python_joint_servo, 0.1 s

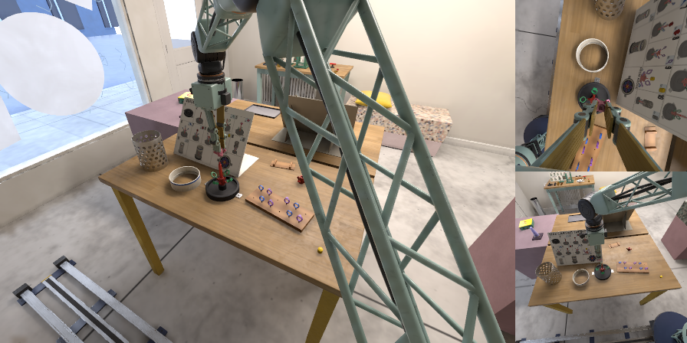R joints -25 40 75 0 66 -39, 846 377 208, 0 0 -100, 90 -44 0, 19. Torso joints 56. Base. Camera 67 212 651, 80 1 -59, 2 -100 0
arm.servo_j([-0.433, 0.701, 1.301, 0.000, 1.143, -0.687])
arm.gripper.move(0.019)
torso.move(0.056)
base.move(0.000, 0.000, 0.000)

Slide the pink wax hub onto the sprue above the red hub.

arm.servo_j([-0.437, 0.687, 1.330, 0.000, 1.127, -0.683])
arm.gripper.move(0.000)
